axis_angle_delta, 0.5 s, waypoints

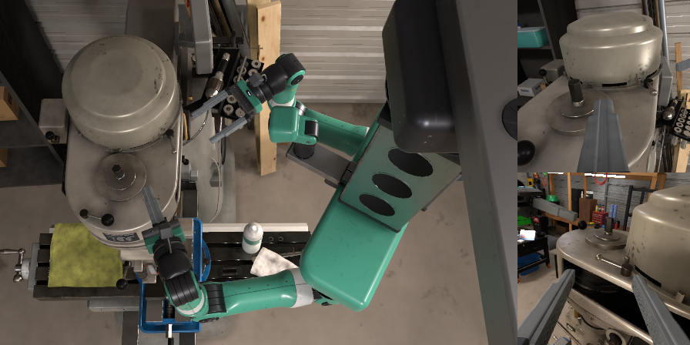R 432 58 1805, 44 88 -19, 89 -45 0, 68. L 451 273 1832, 76 -61 -23, -62 -78 1, 0. Base. Camera 87 556 3078, 13 -34 -93, -87 -49 5

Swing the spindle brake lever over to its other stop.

right position: -1.3 -3.9 0.7; rotation: 0.12 -0.17 0.98 3.2; gripper: 8.0
left position: 3.0 6.5 -3.8; rotation: 0.17 0.28 0.94 21.5; gripper: 0.0
base: 0.0 0.0 0.0
